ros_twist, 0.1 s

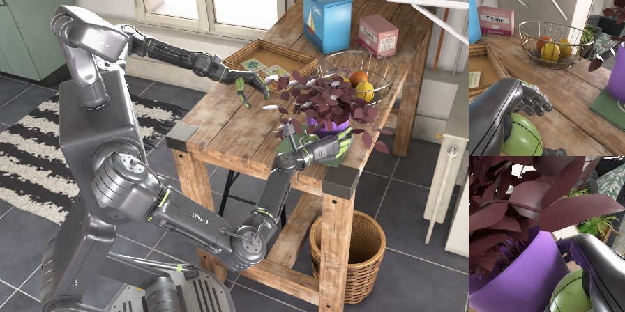R 640 3 64, 49 84 -24, 87 -48 11, 96, tips 15 -16 121, 22 111 122, 4 108 123, -12 104 121, -28 103 103. L 505 262 56, 25 -68 -69, -96 -26 -10, 55, tips 15 -7 124, 21 -76 126, 4 -78 126, -12 -87 122, -29 -97 106. Camera 139 -994 949, 15 74 -66, 95 -28 -10

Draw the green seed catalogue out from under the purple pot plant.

right_twist: {linear: {x: -0.006, y: -0.028, z: 0.001}, angular: {x: 0.00, y: 0.00, z: 0.00}}
right_gripper: {position: 0.096}
right_thumb: {thumb_x: 0.000, thumb_y: 0.000, thumb_z: 0.000}
right_index: {index_x: 0.000, index_y: 0.000, index_z: 0.000}
right_middle: {middle_x: 0.000, middle_y: 0.000, middle_z: 0.000}
right_ring: {ring_x: 0.000, ring_y: 0.000, ring_z: 0.000}
right_little: {little_x: 0.000, little_y: 0.000, little_z: 0.000}
left_twist: {linear: {x: 0.078, y: -0.181, z: -0.025}, angular: {x: -0.21, y: -0.18, z: -0.13}}
left_gripper: {position: 0.053}
left_thumb: {thumb_x: 0.000, thumb_y: 0.000, thumb_z: 0.000}
left_index: {index_x: 0.000, index_y: 0.000, index_z: 0.000}
left_middle: {middle_x: 0.000, middle_y: 0.009, middle_z: 0.000}
left_ring: {ring_x: 0.000, ring_y: 0.000, ring_z: 0.000}
left_little: {little_x: -0.005, little_y: -0.013, little_z: -0.005}
